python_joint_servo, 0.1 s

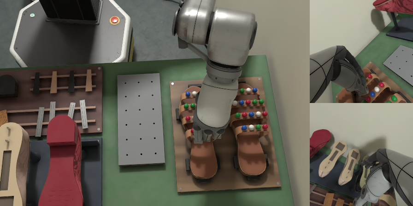R joints 87 30 -58 91 -125 95 -108, 630 55 301, 0 0 -100, 100 0 0, 104, tips 9 -10 133, 25 112 135, 7 113 135, -11 113 131. L joints 12 53 2 99 53 -67 3, 622 551 100, 7 -1 -100, -99 12 -7, 0, tips 18 -39 123, 19 -60 124, 7 -47 73, -10 -45 65. Torso joints 747. Base. Camera 862 483 839, -37 -5 -93, -9 100 -2
right.servo_j([1.523, 0.522, -1.009, 1.588, -2.180, 1.657, -1.887])
right.gripper.move(0.104)
right.move_thumb(0.009, -0.010, 0.133)
right.move_index(0.025, 0.112, 0.135)
right.move_middle(0.007, 0.113, 0.135)
right.move_ring(-0.011, 0.113, 0.131)
left.servo_j([0.207, 0.934, 0.037, 1.724, 0.932, -1.167, 0.049])
left.gripper.move(0.000)
left.move_thumb(0.018, -0.039, 0.123)
left.move_index(0.019, -0.060, 0.124)
left.move_middle(0.007, -0.047, 0.073)
left.move_ring(-0.010, -0.045, 0.065)
torso.move(0.747)
base.move(0.000, 0.000, 0.000)

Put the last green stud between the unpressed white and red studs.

left.servo_j([0.201, 0.924, 0.030, 1.718, 0.922, -1.153, 0.045])
left.move_thumb(0.018, -0.043, 0.121)
left.move_index(0.019, -0.057, 0.123)
